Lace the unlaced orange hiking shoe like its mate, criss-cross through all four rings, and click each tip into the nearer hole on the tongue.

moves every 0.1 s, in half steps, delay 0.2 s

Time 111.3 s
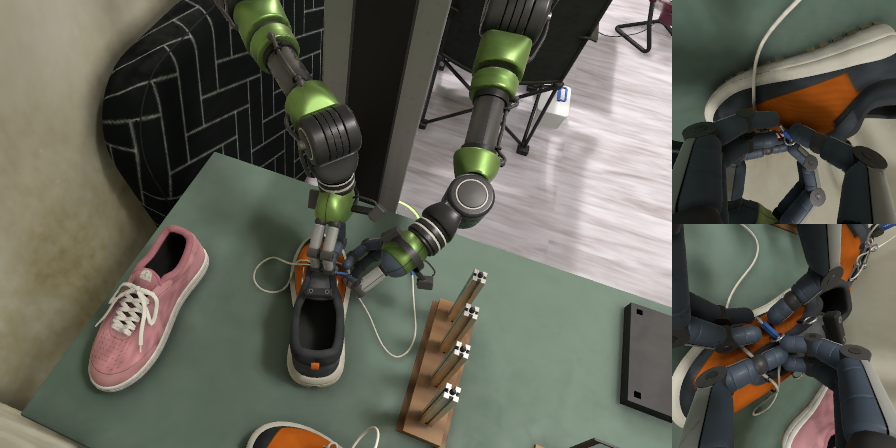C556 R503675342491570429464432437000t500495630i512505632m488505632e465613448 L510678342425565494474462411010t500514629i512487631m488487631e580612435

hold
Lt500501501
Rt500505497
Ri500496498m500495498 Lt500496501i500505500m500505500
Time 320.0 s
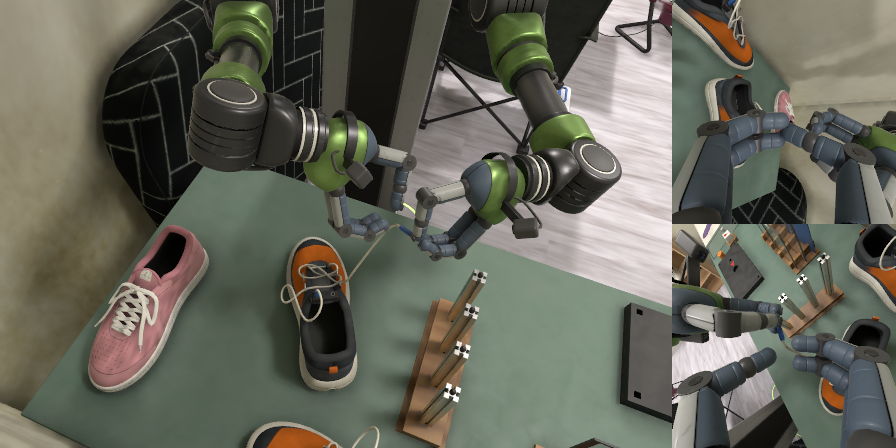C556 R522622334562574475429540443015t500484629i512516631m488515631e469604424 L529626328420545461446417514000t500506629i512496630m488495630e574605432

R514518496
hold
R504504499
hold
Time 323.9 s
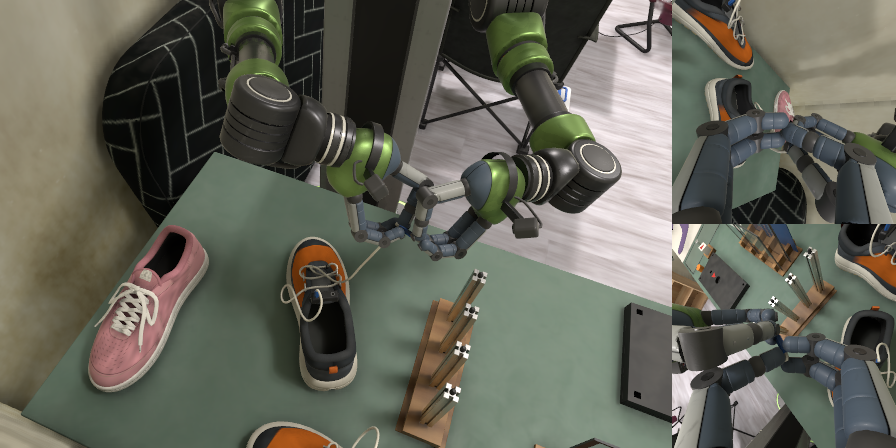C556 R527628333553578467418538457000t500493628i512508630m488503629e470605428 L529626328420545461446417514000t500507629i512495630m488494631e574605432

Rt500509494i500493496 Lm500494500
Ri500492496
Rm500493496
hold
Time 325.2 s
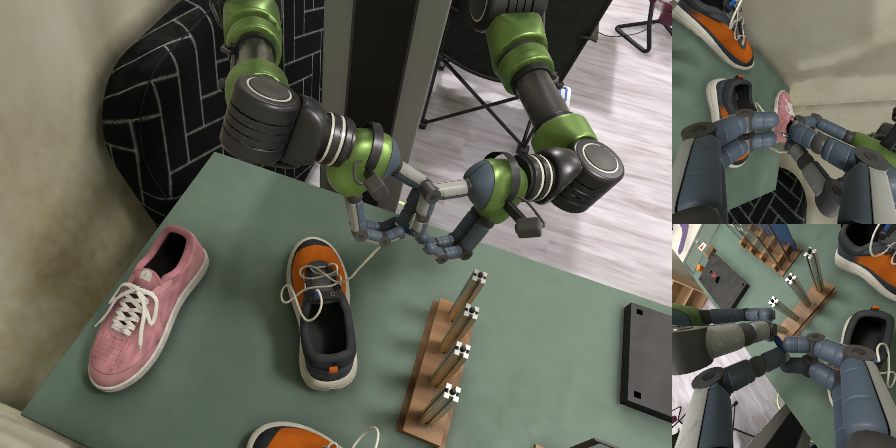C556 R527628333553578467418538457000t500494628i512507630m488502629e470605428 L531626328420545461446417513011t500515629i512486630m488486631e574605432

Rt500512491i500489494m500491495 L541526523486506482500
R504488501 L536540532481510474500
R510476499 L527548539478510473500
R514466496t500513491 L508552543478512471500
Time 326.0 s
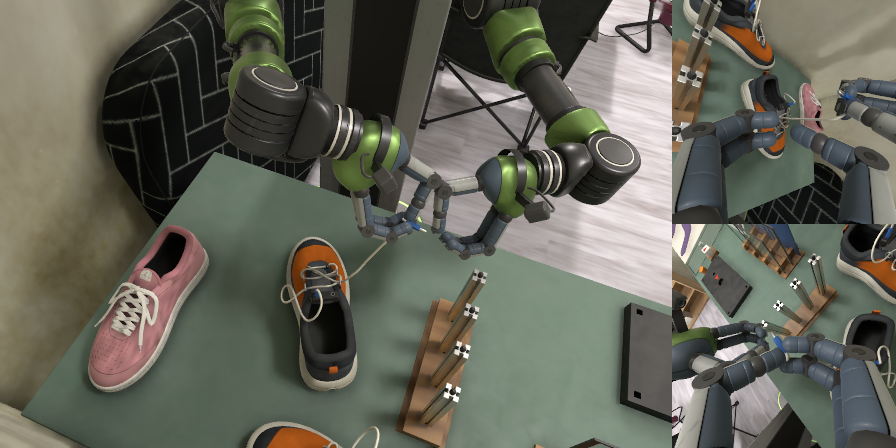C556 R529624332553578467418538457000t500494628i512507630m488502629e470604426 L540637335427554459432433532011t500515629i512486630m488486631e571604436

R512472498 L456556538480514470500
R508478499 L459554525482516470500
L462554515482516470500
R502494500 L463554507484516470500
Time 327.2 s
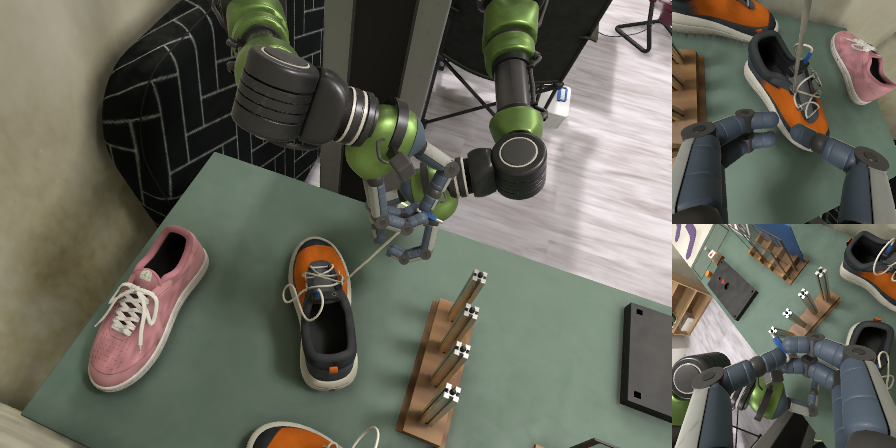C556 R531617330553578467418538457000t500495628i512507630m488502629e472604423 L525659344444570456423476559011t500515629i512486630m488486631e578603442

R490506501487474508500
R482514498476448515500
R475520497464430521500
R475522495460428519500
R473524497452440516500
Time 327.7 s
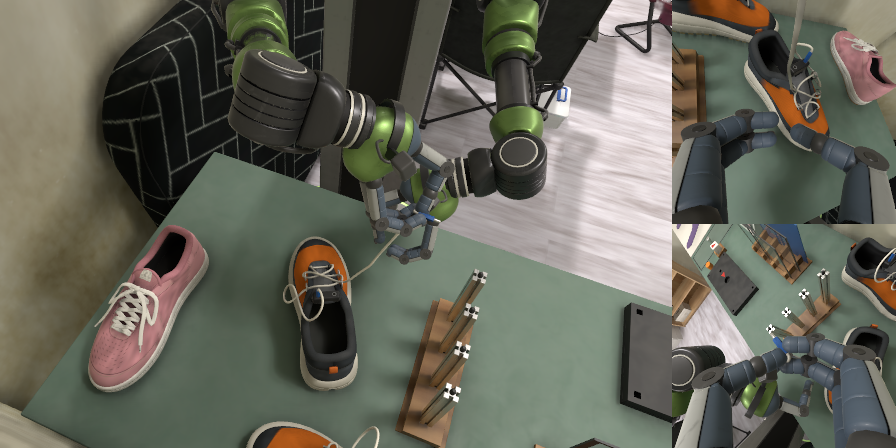C556 R530618330554578469423532445000t500495627i512507630m488501628e472603420 L525659345444570456423476559011t500515629i512486630m488486631e578603442

R474524501443454513500
R474524503433460513500
R474524503427458515500
R474524503426450520500
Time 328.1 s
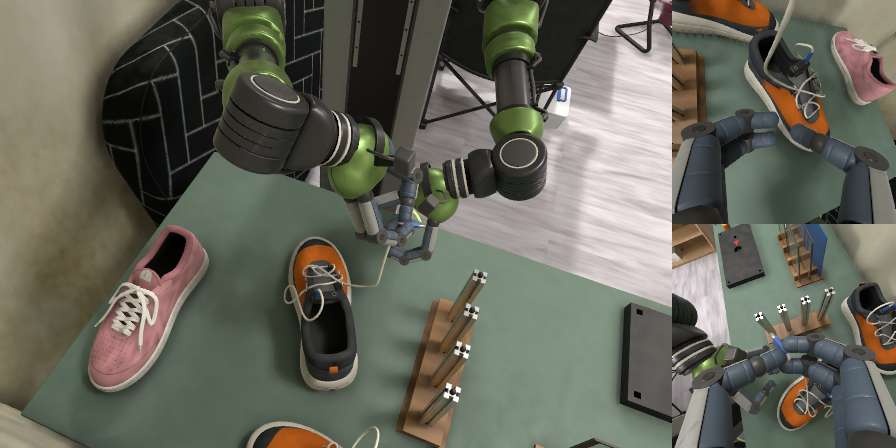C556 R526622329558575468447505416000t500495627i512507630m488501628e472602416 L525660344444570456423476559011t500515629i512486630m488486631e578603442

R474524501424440524500
R475526497427432527500
R477526497429424531500
R477526497436418532500
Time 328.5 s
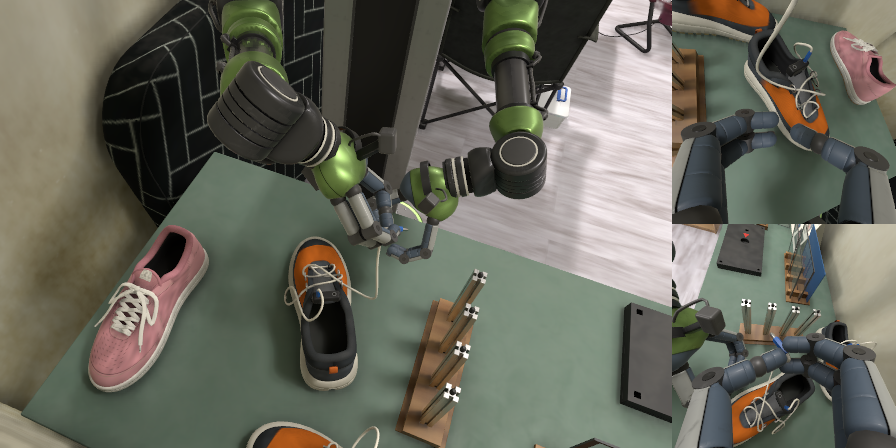C556 R522626329562564455473462411000t500495627i512507630m488501628e471603422 L525659345444570456423476559011t500515629i512486630m488486631e578603442

R480524499442414536500
R480526499452410534500
R482526498462410535500
R483526496472412534500
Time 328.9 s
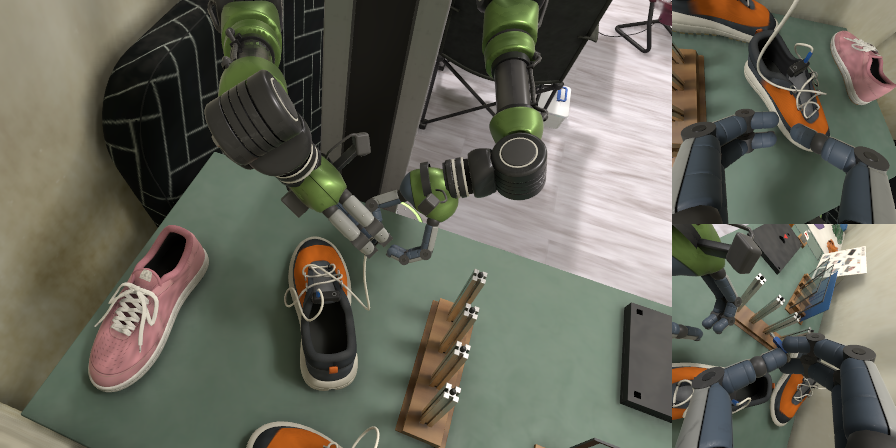C556 R518631328571559462521430432000t500495627i512507630m488501628e471603421 L525659344444570456423476559011t500515629i512486630m488486631e578603442

R485526496482414531500
R487528496485418526500
R490528497486422520500
R490530499475426511500
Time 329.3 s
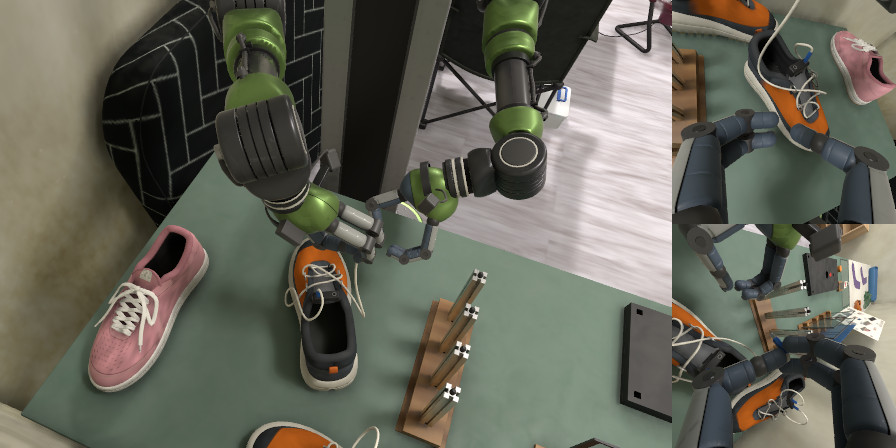C556 R515636328572568488562428469000t500495627i512507630m488501628e472601413 L525659344444570456423476559011t500515629i512486630m488486631e578603442

R490530499464426499500
R488532502454426490500
R486532502452428486500
R486532502449428482500
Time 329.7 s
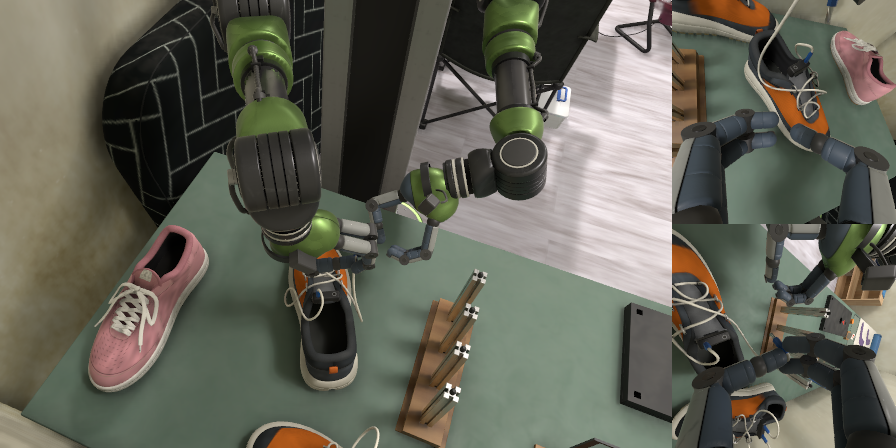C556 R513641327567573511573432509000t500495627i512507630m488501628e474599408 L525659344444570456423476559011t500515629i512486630m488486631e578603442

R488532500449430480500
R488534500453434480500
R488534500457442481500
R488534500470460488500
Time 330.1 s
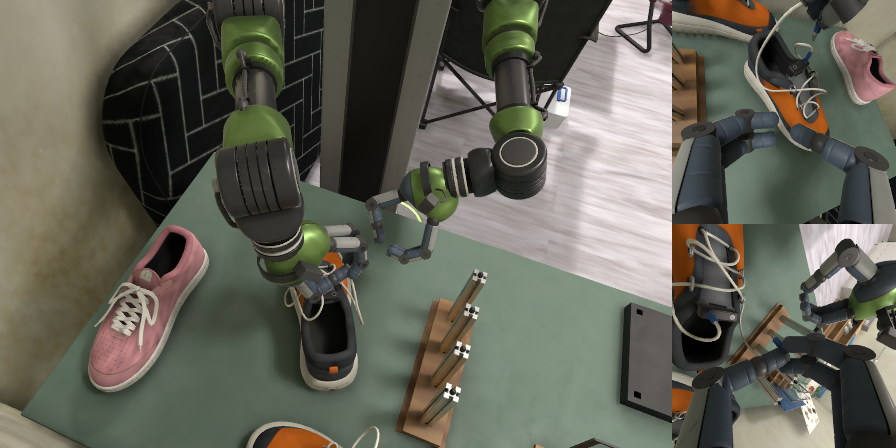C556 R511647327568571520551436557000t500495627i512507630m488501628e472600412 L525659345444570456423476559011t500515629i512486630m488486631e578603442

R488536502
R488536502
R486536502
R490524501
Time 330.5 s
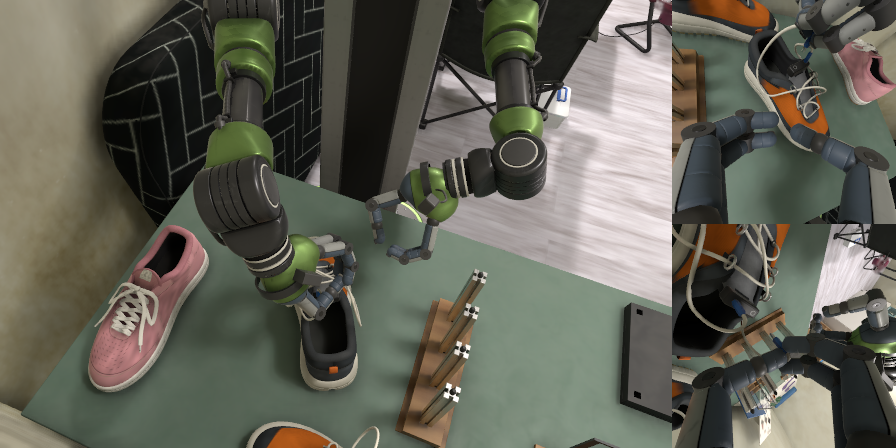C556 R509652327568570524529445578000t500495627i512507630m488501628e470601414 L525659344444570456423476559011t500515629i512486630m488486631e578603442

hold
hold
hold
hold
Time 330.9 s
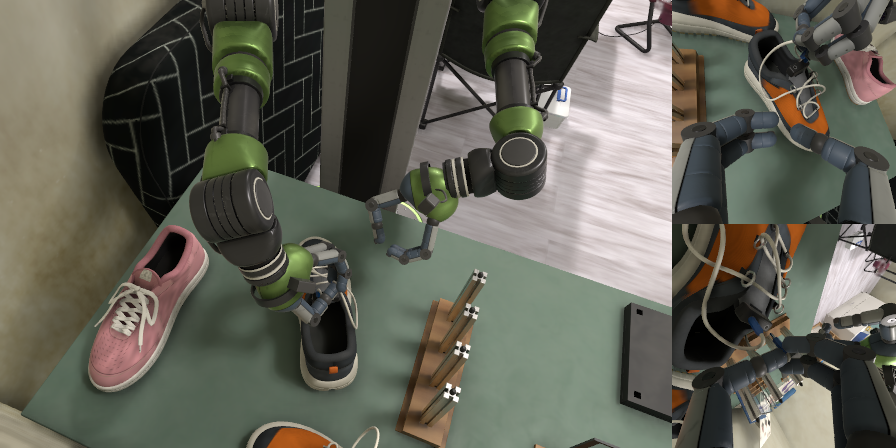C556 R507658327568570524527446579000t500495627i512507630m488501628e469601413 L525659344444570456423476559011t500515629i512486630m488486631e578603442

R502506504
R506514503
R506514503498502502500
hold
R500502502
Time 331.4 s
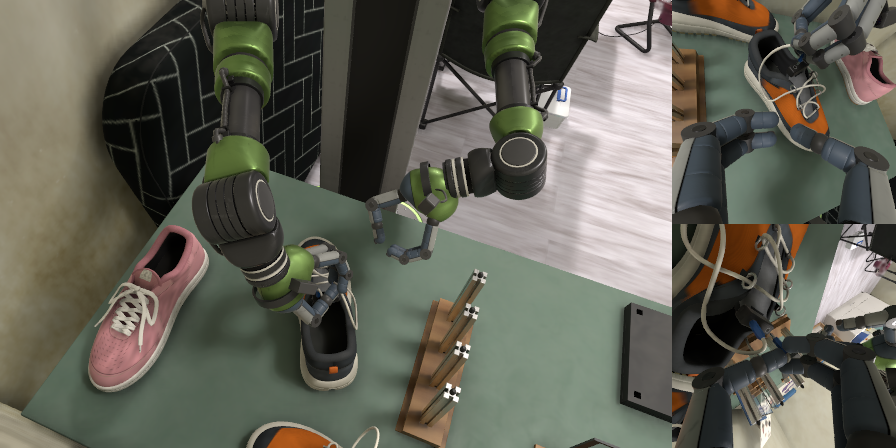C556 R508659327568570524528446579000t500495627i512507630m488501628e470601413 L525659344444570456423476559011t500515629i512486630m488486631e578603442

R498500502500500500500
hold
hold
hold
R500498502
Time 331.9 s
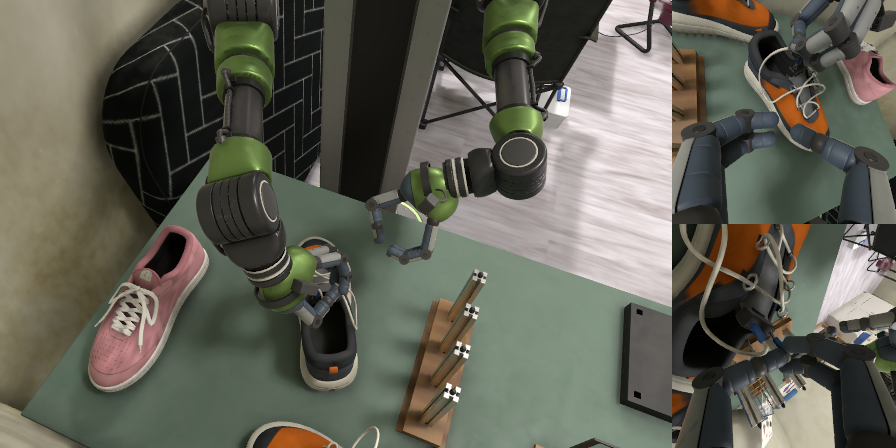C556 R508660327567570523528446579000t500495627i512507630m488501628e470601414 L525659344444570456423476559011t500515629i512486630m488486631e578603442

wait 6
R500502502
R500506500500498500500
R498510500
R498512500502500500500
R498512500504504501500
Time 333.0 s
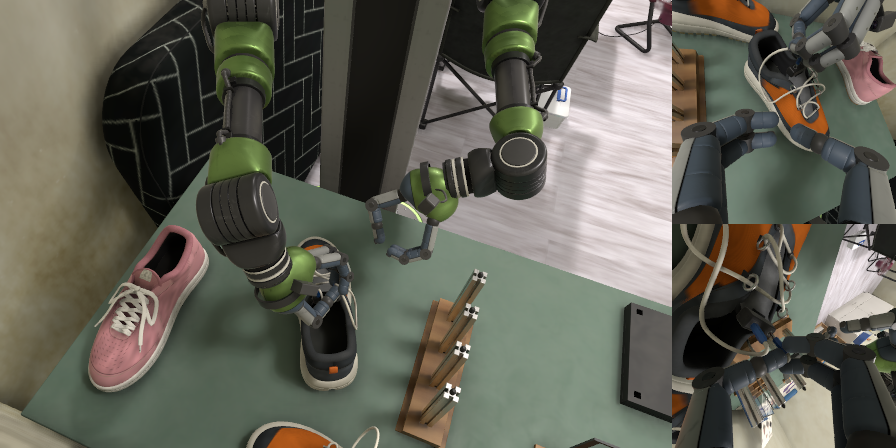C556 R508660327567570524528446579000t500495627i512507630m488501628e470601413 L525659344444570456423476559011t500515629i512486630m488486631e578603442

R500514500506506501500
R500512500
hold
hold
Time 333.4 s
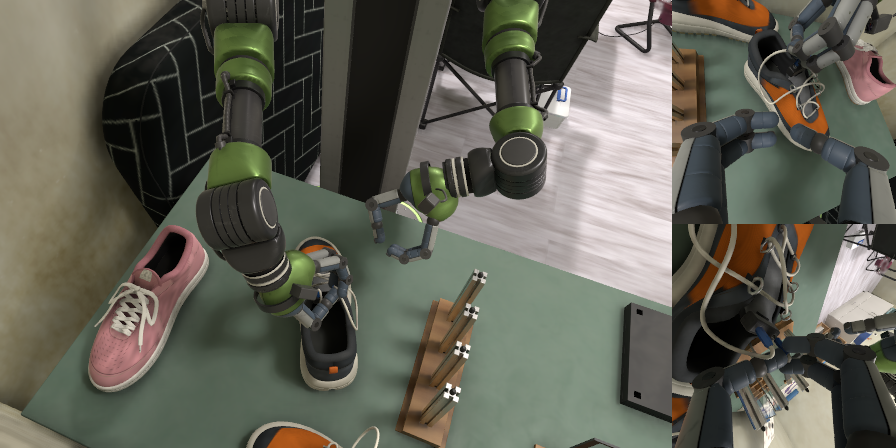C556 R508662327567570524529445578000t500495627i512508630m488501628e470600412 L525659345444570456423476559011t500515629i512486630m488486631e578603442

hold
hold
R499506506
R499508506
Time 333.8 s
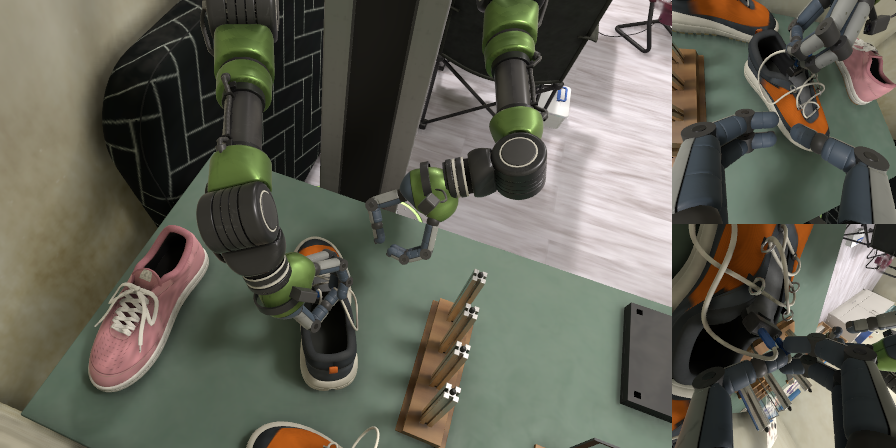C556 R508662326567570524530444577000t500496626i512508630m488501628e470600411 L525659344444570456423476559011t500515629i512486630m488486631e578603442

R499510508
R501512508
R501514508
R501516506
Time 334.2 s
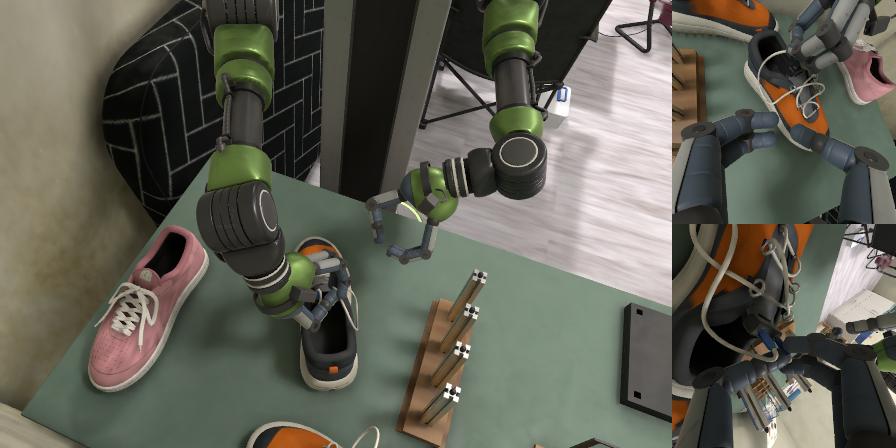C556 R508662327567570524530444577000t500496626i512508630m488501628e470600412 L525659344444570456423476559011t500515629i512486630m488486631e578603442

hold
hold
hold
hold
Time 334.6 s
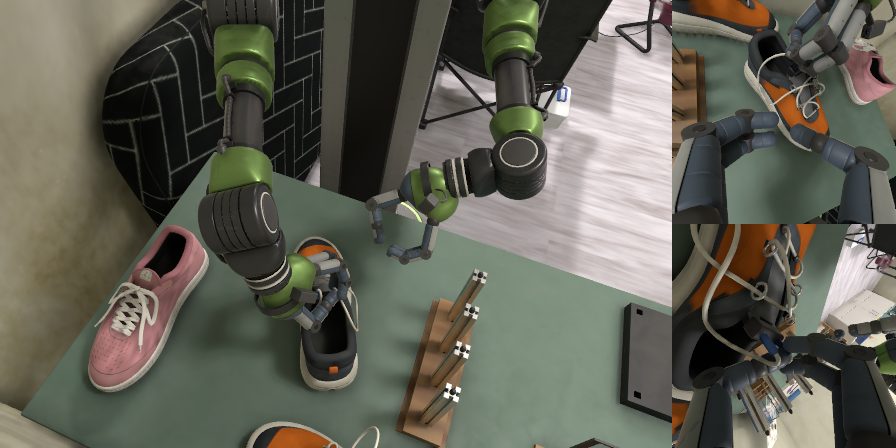C556 R508664327567570524530444577000t500496626i512508630m488501627e470600412 L525659344444570456423476559011t500515629i512486630m488486631e578603442

R499508506
R499510506
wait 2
R499506506
R499504504
R499502504
R498498502
R498496502
R500494502
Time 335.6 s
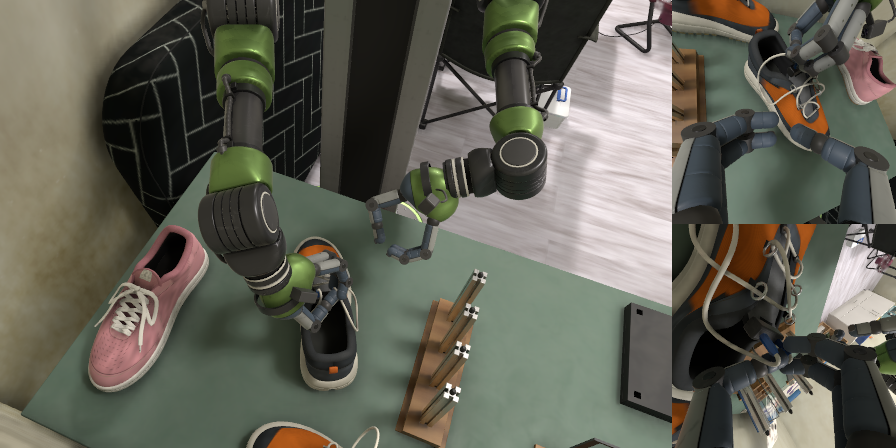C556 R508664327567570524530444577000t500496626i512508630m488501627e470600412 L525659344444570456423476559011t500515629i512486630m488486631e578603442

hold
hold
hold
R498496500t500509494i500489494m500494497
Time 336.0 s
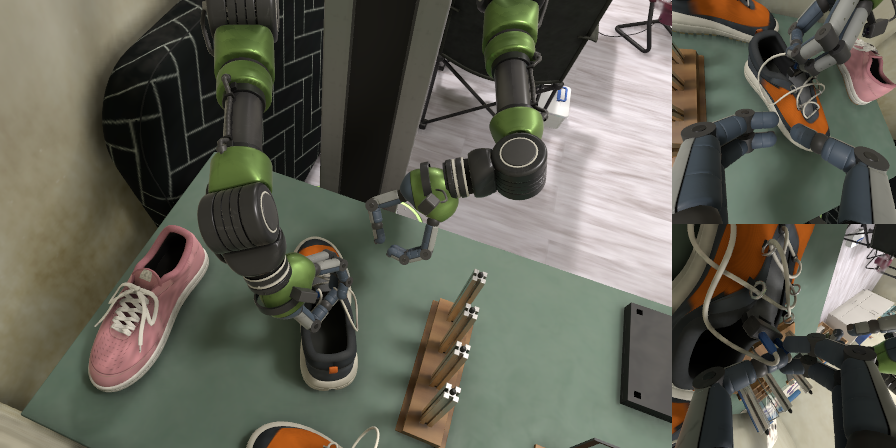C556 R508663327567570525530444577000t500496626i512508630m488501628e470600412 L525659344444570456423476559011t500515629i512486630m488486631e578603442

Rt500501498i500497497m500502500
Rt500491502i500505499m500511502
Rt500488503i500508500m500515503
R500498502t500487503i500509500m500516503
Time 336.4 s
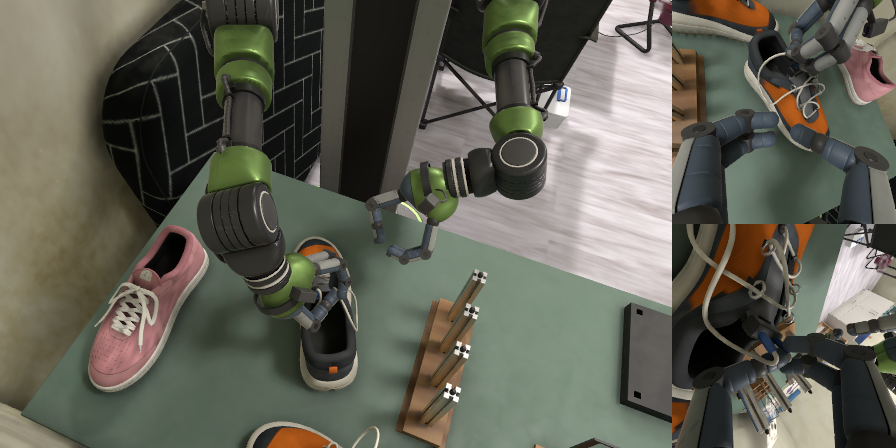C556 R508663327567570525530444577000t500495627i512508631m488501628e470600412 L525659344444570456423476559011t500515629i512486630m488486631e578603442

hold
Rt500497500i500502500m500503500
hold
Rt500501500
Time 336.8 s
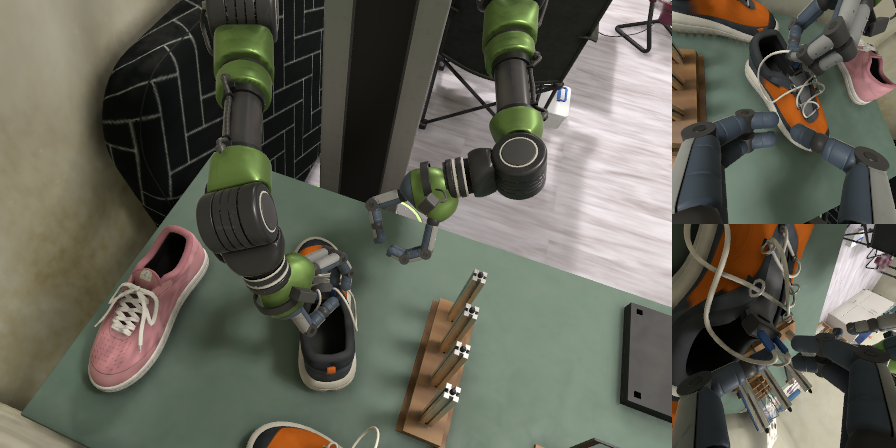C556 R508663327567570524530444577017t500482629i512516630m488517631e470600412 L525659344444570456423476559011t500515629i512486630m488486631e578603442

Rm500499500
hold
hold
R496494501
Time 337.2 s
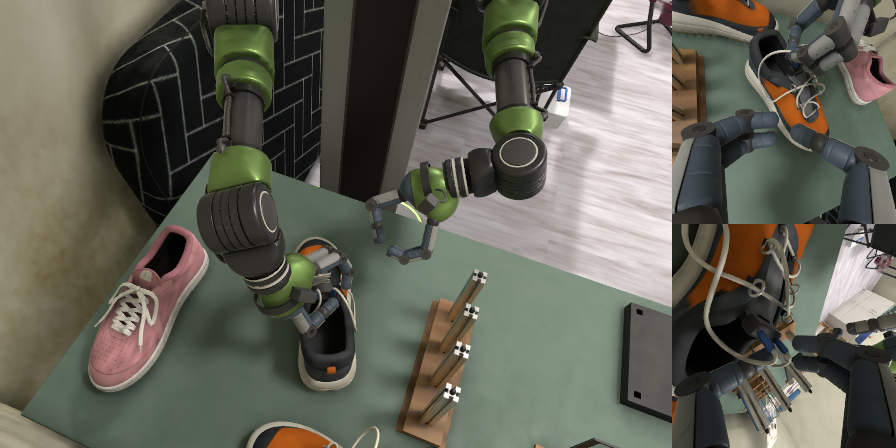C556 R508663327567570525530444577017t500482629i512516630m488517631e470600412 L525659344444570456423476559011t500515629i512486630m488486631e578603442

R492488499
R485478496
R481472494
R479464495
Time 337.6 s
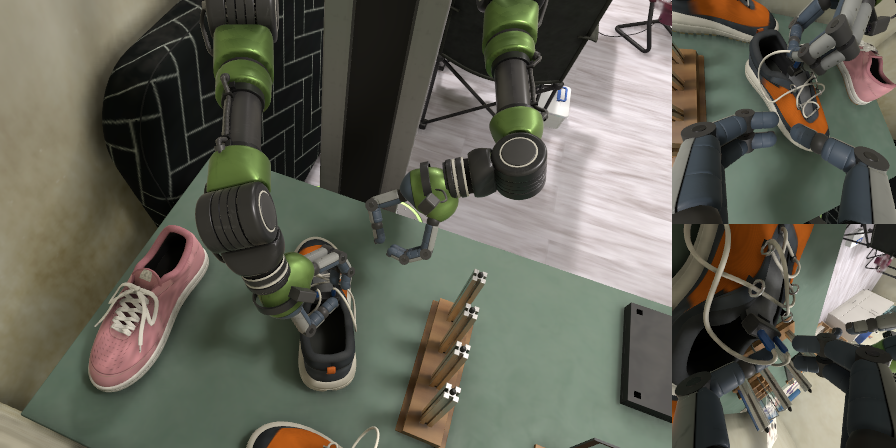C556 R507662326567570525530444577017t500482629i512516630m488516631e470600412 L525659344444570456423476559011t500515629i512486630m488486631e578603442

R475456493
R473448491
R471444492
R475454493
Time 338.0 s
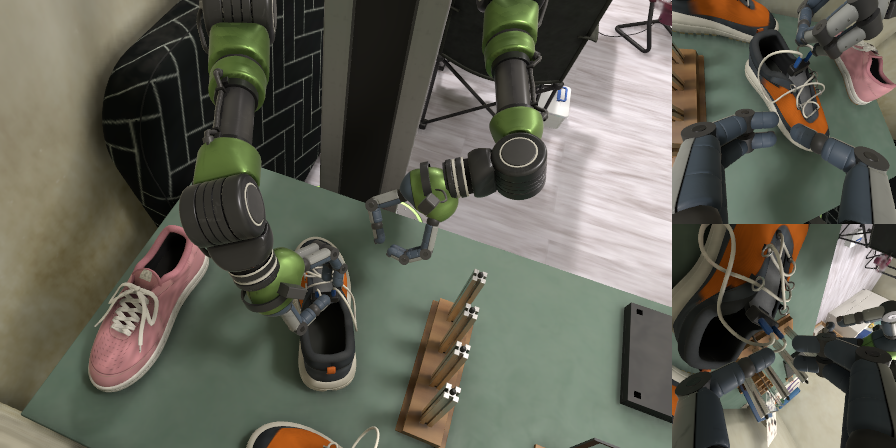C556 R504657325567570524530444577017t500482629i512516630m488516631e469600411 L525659344444570456423476559011t500515629i512486630m488486631e578603442

R484472498
hold
hold
R500498502
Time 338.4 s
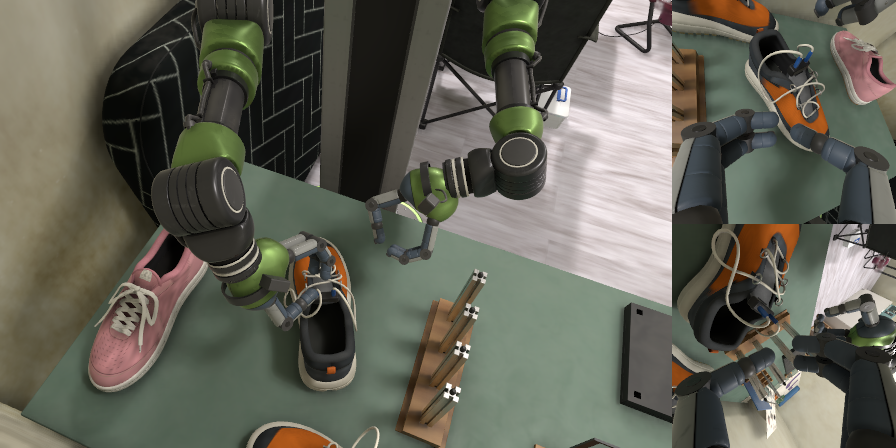C556 R500649324567570524530444577017t500482629i512516630m488516631e468600410 L525659344444570456423476559011t500515629i512486630m488486631e578603442

hold
R498498502502504502500t500504500i500496500m500496500 L502496504
R485494508515524508500t500505500m500495500 L511478511
R468490514530546516500t500505500i500496500 L522456517
R456486520541562521500t500502499i500499500m500498499 L531440518
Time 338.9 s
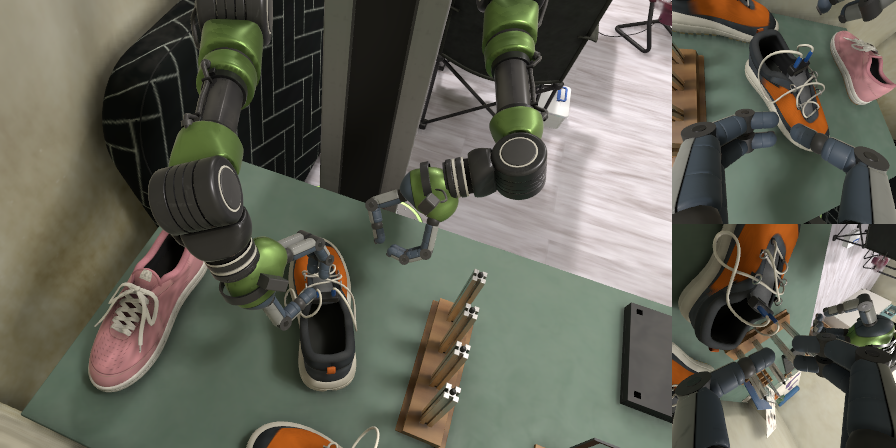C556 R499648324567570524531444577016t500483629i512516630m488516631e468600410 L525659344444570456423476559011t500515629i512486630m488486631e578603442

R450484520545568522500t500507496i500495498m500495497 L535434510
R450486520545570520500t500502499i500499500m500498499 L538434495
R450488520547570520500t500505497i500496498m500496498 L537432477
R452492520547570518500t500497502i500501501m500501501 L538432467
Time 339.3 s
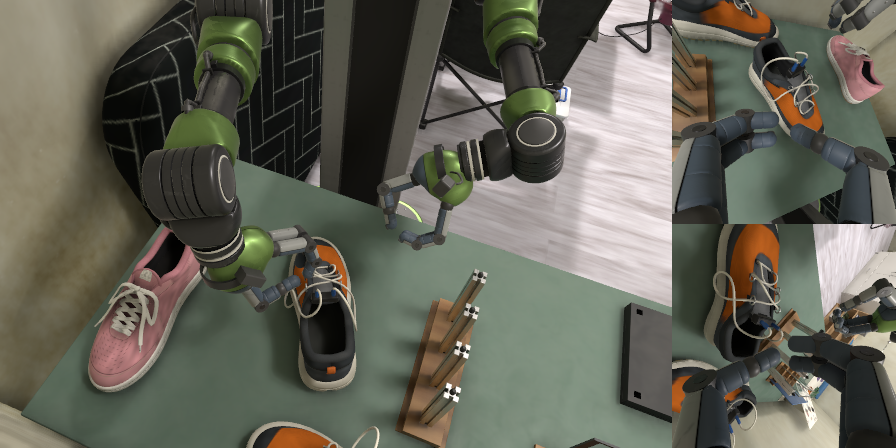C556 R493647326567572518557435551006t500488628i512512630m488511630e467600411 L529651347444570456423476559011t500515629i512486630m488486631e576602446

R456496522544570515500t500497502m500502502 L538434465
R461502527537570509500 L527454476
R464508531527572505500 L515474488
R466514535518572500500
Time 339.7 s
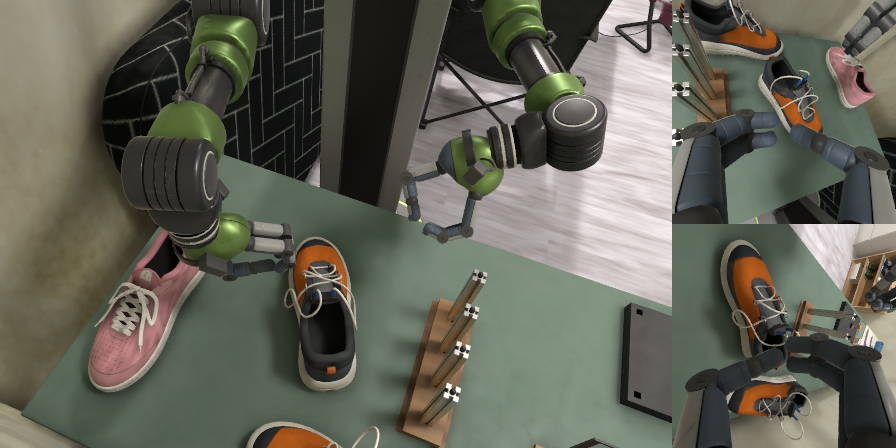C556 R485645329565575510575434504003t500489628i512510630m488510629e466600410 L536639342444570456423476559011t500515629i512486630m488486631e573603442

R471520538511574495500
R473526540511578491500
R477532539514580486500 L500500502
R481536539518584484500
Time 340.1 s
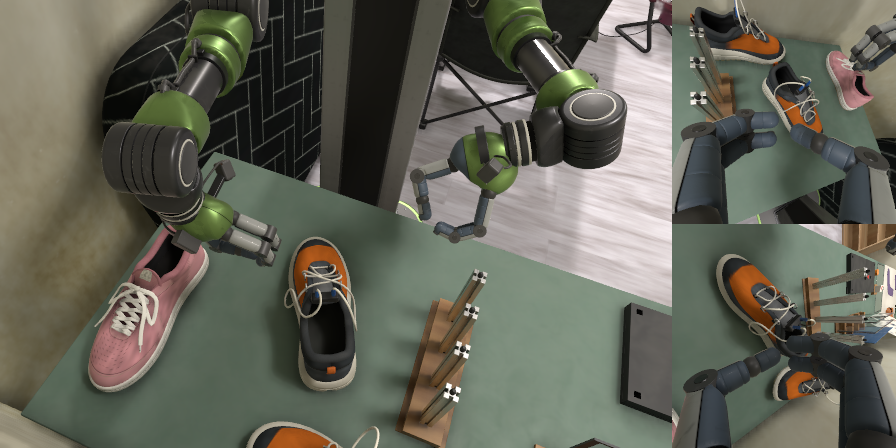C556 R479647334565576492569437464006t500488629i512511630m488511631e465602418 L538636340444570456423476559011t500515629i512486630m488486631e573603440

R483538538524586483500
R483538538530588480500
R485536538533588478500
R486538536539588477500
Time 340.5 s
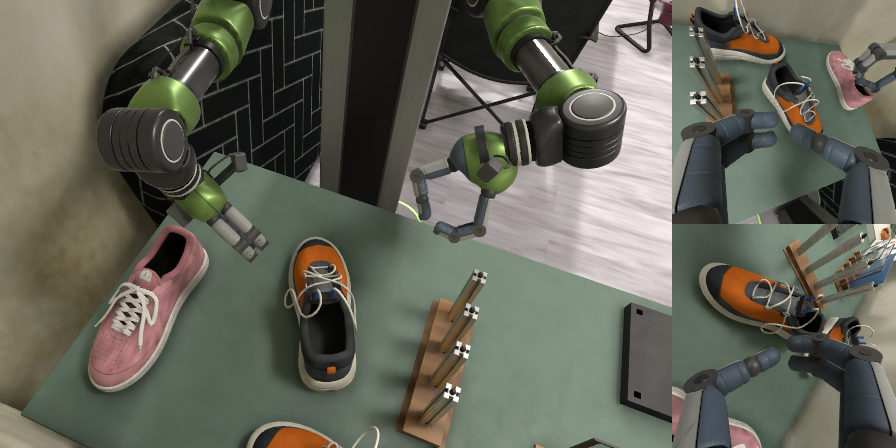C556 R476653339562572470542437435006t500488629i512511630m488511631e465605430 L538636340444570456423476559011t500515629i512486630m488486631e573603440

R488540534543586474500
R492544531547580474500
R495550527547568474500
R503564524542540481500
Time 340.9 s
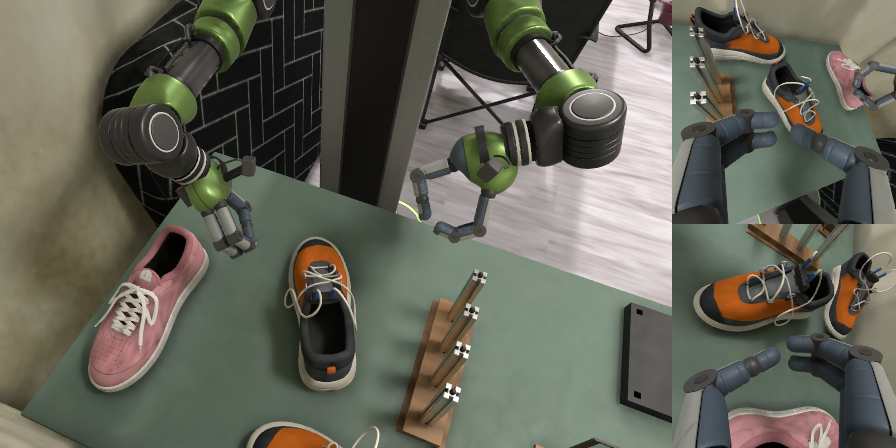C556 R473660345550573454487454412006t500488629i512511630m488511631e466606438 L538636340444570456423476559011t500515629i512486630m488486631e573603440

R509580521536510485500
R518594514533488490500
R525598507533478490500
R526588501529480490500
